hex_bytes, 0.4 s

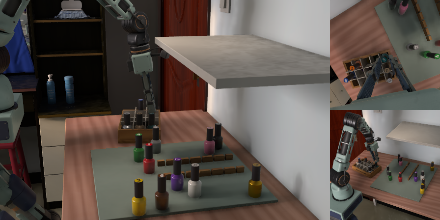R -46 404 1345, 18 98 0, 2 0 -100, 30. Base. Camera 536, 0 30 95, 100 0 0

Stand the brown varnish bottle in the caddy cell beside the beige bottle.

7CDBC17668008937EEC07800800800
